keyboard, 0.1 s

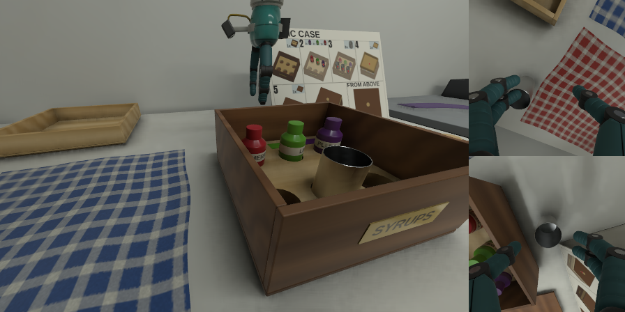R 58 65 404, 0 100 1, 0 -1 100, 73, tips 0 -46 146, 12 45 147, -12 45 146. L -591 60 243, 3 100 1, 67 -1 -75, 73, tips 0 45 145, 12 -45 147, -12 -45 146. Base. Head 0 30. Camera 987, 0 50 87, 100 0 0

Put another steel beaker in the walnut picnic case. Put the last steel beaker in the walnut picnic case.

L> a21 w3 q1
